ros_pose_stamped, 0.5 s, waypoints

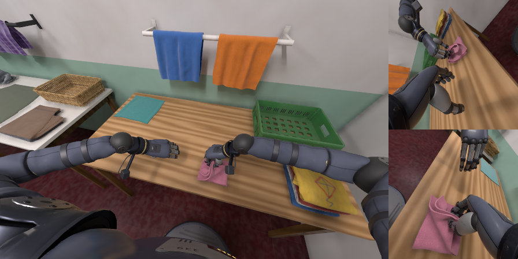R 428 -1 54, -2 -10 -99, 22 97 -11, 6, tips 16 39 122, 21 60 125, 4 60 125, -13 56 122, -28 58 109. L 406 222 92, 42 4 -90, -16 99 -3, 72, tips 15 -3 125, 21 -91 125, 4 -90 125, -13 -91 122, -28 -93 108. Base. Head 14 48. Camera 126 19 629, 65 16 -74, 24 -97 0
right_pose: {position: {x: 0.4277, y: -0.0010, z: 0.0543}, orientation: {x: -0.109, y: -0.993, z: 0.053, w: 0.006}}
right_gripper: {position: 0.0056}
right_thumb: {thumb_x: 0.0156, thumb_y: 0.0395, thumb_z: 0.1223}
right_index: {index_x: 0.0212, index_y: 0.0600, index_z: 0.1252}
right_middle: {middle_x: 0.0038, middle_y: 0.0602, middle_z: 0.1252}
right_ring: {ring_x: -0.0129, ring_y: 0.0563, ring_z: 0.1220}
right_little: {little_x: -0.0276, little_y: 0.0577, little_z: 0.1094}
left_pose: {position: {x: 0.4059, y: 0.2223, z: 0.0922}, orientation: {x: -0.079, y: 0.973, z: 0.002, w: 0.218}}
left_gripper: {position: 0.0721}
left_thumb: {thumb_x: 0.0147, thumb_y: -0.0035, thumb_z: 0.1246}
left_index: {index_x: 0.0214, index_y: -0.0909, index_z: 0.1255}
left_middle: {middle_x: 0.0040, middle_y: -0.0903, middle_z: 0.1251}
left_ring: {ring_x: -0.0129, ring_y: -0.0909, ring_z: 0.1217}
left_little: {little_x: -0.0276, little_y: -0.0929, little_z: 0.1079}
base: {forward: 0.0000, left: 0.0000, turn_left: 0.000}
head: {pan: 0.243, tilt: 0.839}

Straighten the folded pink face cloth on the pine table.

right_pose: {position: {x: 0.4266, y: -0.0024, z: 0.0573}, orientation: {x: -0.117, y: -0.992, z: 0.037, w: 0.005}}
right_gripper: {position: 0.0000}
right_thumb: {thumb_x: 0.0167, thumb_y: 0.0484, thumb_z: 0.1192}
right_index: {index_x: 0.0202, index_y: 0.0519, index_z: 0.1221}
right_middle: {middle_x: 0.0040, middle_y: 0.0565, middle_z: 0.1238}
right_ring: {ring_x: -0.0129, ring_y: 0.0549, ring_z: 0.1212}
right_little: {little_x: -0.0276, little_y: 0.0567, little_z: 0.1094}
left_pose: {position: {x: 0.4061, y: 0.2226, z: 0.0922}, orientation: {x: -0.079, y: 0.973, z: 0.003, w: 0.218}}
left_gripper: {position: 0.0722}
left_thumb: {thumb_x: 0.0148, thumb_y: -0.0033, thumb_z: 0.1245}
left_index: {index_x: 0.0213, index_y: -0.0911, index_z: 0.1255}
left_middle: {middle_x: 0.0040, middle_y: -0.0900, middle_z: 0.1251}
left_ring: {ring_x: -0.0128, ring_y: -0.0905, ring_z: 0.1217}
left_little: {little_x: -0.0275, little_y: -0.0922, little_z: 0.1082}
base: {forward: 0.0001, left: 0.0000, turn_left: 0.000}
head: {pan: 0.240, tilt: 0.839}
